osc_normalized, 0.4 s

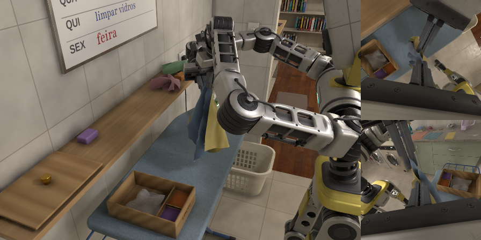R 479 15 1221, -44 80 -41, 88 48 0, 2. L 451 45 1261, 19 -25 -95, -77 -64 2, 2. Base. Camera 236 941 1653, 30 -81 -50, -94 -33 -2

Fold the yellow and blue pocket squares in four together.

[0.000, 0.000, 0.000, 0.000, 0.000, 0.000, 1.00, 0.000, 0.000, 0.000, 0.000, 0.000, 0.000, 0.93, 0.000, 0.000, 0.000]
